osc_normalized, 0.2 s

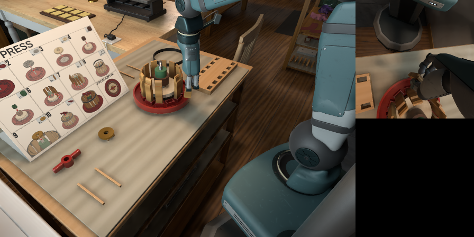R 482 58 152, 56 -27 -78, -69 37 -62, 5, tips 20 61 114, 24 80 94, 4 81 99. Base. Camera -62 453 572, 61 -40 -68, -54 -84 0

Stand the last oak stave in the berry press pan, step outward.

[0.133, 0.232, -0.012, -0.011, 0.003, 0.457, 1.00, 0.000, 0.000, 0.000, 0.000, 0.000, 0.000, 0.000, 0.000, 0.000, 0.000, 0.000, 0.000]
